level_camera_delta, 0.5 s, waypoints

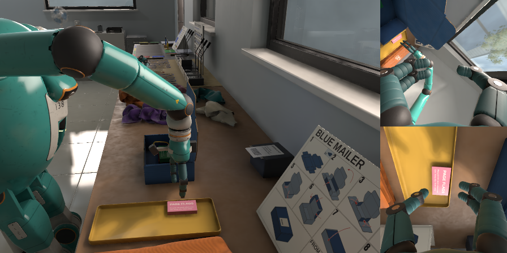R -31 492 764, -1 100 -1, -20 1 98, 59, tips 0 -39 146, 12 37 147, -12 37 147. L -178 270 1179, 77 8 -63, 45 -77 46, 46, tips 0 32 130, 12 -31 131, -12 -31 131. Base. Camera 576, 0 38 93, 100 0 0

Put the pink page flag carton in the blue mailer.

R508509489500513500501t500501500i500500500m500500500 L500500500500500500499t500500500i500500500m500500500
